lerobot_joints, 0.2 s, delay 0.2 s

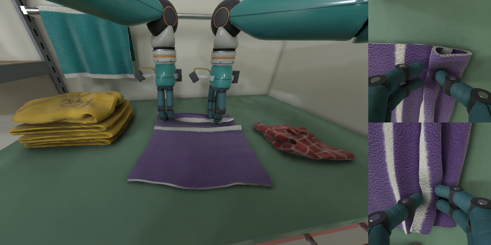R joints 79 32 -60 69 75 -94 51, 541 -98 885, -3 0 -100, 100 -1 -3, 16, tips 0 -17 145, 12 15 147, -12 16 147. L joints 94 28 -85 61 97 -79 -131, 549 46 888, -3 -1 -100, 100 -3 -3, 16, tips 0 17 146, 12 -16 146, -12 -16 146. Torso joints 482. Base. Head 0 30. Camera 198 0 1062, 87 0 -50, 0 -100 0
{"right_j1.pos": 78.5, "right_j2.pos": 31.7, "right_j3.pos": -59.6, "right_j4.pos": 69.1, "right_j5.pos": 75.1, "right_j6.pos": -93.7, "right_j7.pos": 50.6, "right_grip.pos": 13, "right_thumb_x.pos": 0.0, "right_thumb_y.pos": -17.3, "right_thumb_z.pos": 145.4, "right_index_x.pos": 11.5, "right_index_y.pos": 15.4, "right_index_z.pos": 146.5, "right_middle_x.pos": -11.5, "right_middle_y.pos": 16.2, "right_middle_z.pos": 146.9, "left_j1.pos": 93.9, "left_j2.pos": 27.8, "left_j3.pos": -85.3, "left_j4.pos": 60.7, "left_j5.pos": 97.2, "left_j6.pos": -78.8, "left_j7.pos": -130.9, "left_grip.pos": 12, "left_thumb_x.pos": 0.0, "left_thumb_y.pos": 16.6, "left_thumb_z.pos": 145.9, "left_index_x.pos": 11.5, "left_index_y.pos": -16.1, "left_index_z.pos": 146.3, "left_middle_x.pos": -11.5, "left_middle_y.pos": -16.4, "left_middle_z.pos": 146.2, "t1.pos": 481.8, "forward.pos": 0.0, "left.pos": 0.0, "turn_left.pos": 0.0, "pan.pos": -0.1, "tilt.pos": 30.0}

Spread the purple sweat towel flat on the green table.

{"right_j1.pos": 78.8, "right_j2.pos": 30.1, "right_j3.pos": -59.9, "right_j4.pos": 69.5, "right_j5.pos": 74.8, "right_j6.pos": -93.8, "right_j7.pos": 50.5, "right_grip.pos": 14, "right_thumb_x.pos": 0.0, "right_thumb_y.pos": -17.2, "right_thumb_z.pos": 145.4, "right_index_x.pos": 11.5, "right_index_y.pos": 20.3, "right_index_z.pos": 148.4, "right_middle_x.pos": -11.5, "right_middle_y.pos": 16.2, "right_middle_z.pos": 146.0, "left_j1.pos": 93.5, "left_j2.pos": 32.5, "left_j3.pos": -85.8, "left_j4.pos": 67.9, "left_j5.pos": 96.8, "left_j6.pos": -77.7, "left_j7.pos": -126.3, "left_grip.pos": 13, "left_thumb_x.pos": 0.0, "left_thumb_y.pos": 17.7, "left_thumb_z.pos": 145.3, "left_index_x.pos": 11.5, "left_index_y.pos": -16.3, "left_index_z.pos": 146.3, "left_middle_x.pos": -11.5, "left_middle_y.pos": -16.8, "left_middle_z.pos": 146.5, "t1.pos": 481.7, "forward.pos": 8.8, "left.pos": 3.7, "turn_left.pos": -2.0, "pan.pos": -0.1, "tilt.pos": 29.9}
